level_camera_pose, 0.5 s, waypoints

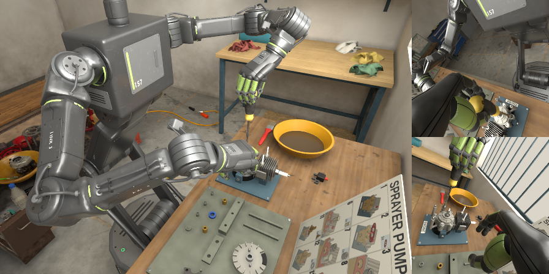R 69 463 483, 14 95 30, 83 -27 49, 46, tips 15 16 124, 23 77 125, 6 77 125, -10 40 66, -21 39 59. L 126 372 697, 0 100 0, 92 0 40, 25, tips 15 -28 124, 22 -67 125, 5 -69 126, -12 -62 122, -28 -64 109. Base. Camera 1476, -1 60 80, 100 2 0
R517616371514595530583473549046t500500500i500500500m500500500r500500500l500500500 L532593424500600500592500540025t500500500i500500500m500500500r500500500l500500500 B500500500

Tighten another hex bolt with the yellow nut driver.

R517616371513594530583473548046i499500500l500500499 L532593424501600500591499540029t500503500i500497500m500497500r500497500l500497500
